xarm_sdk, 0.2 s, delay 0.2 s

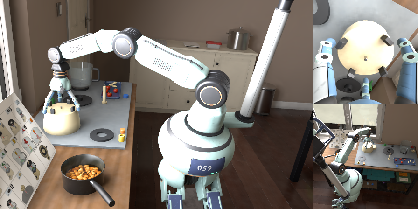R -373 -599 122, 0 -1 -100, -33 -95 1, 142, tips 0 -84 146, 74 43 145, -74 43 144. Base. Camera 912 -442 694, -90 21 -39, 20 98 9
arm.set_servo_cartesian([-373.2, -599.3, 122.4, 179.5, -0.3, -19.0])
arm.set_gripper_position(850)
arm.move_thumb(0.0, -83.6, 145.6)
arm.move_index(74.4, 42.7, 144.5)
arm.move_middle(-74.5, 42.7, 144.5)
base.move(0.0, 0.0, 0.0)

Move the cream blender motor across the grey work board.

arm.set_servo_cartesian([-373.1, -599.8, 103.4, 179.4, -0.3, -19.0])
arm.move_thumb(0.0, -88.8, 143.2)
arm.move_index(69.2, 40.1, 147.3)
arm.move_middle(-66.6, 38.7, 146.6)
base.move(0.2, 0.1, 0.0)
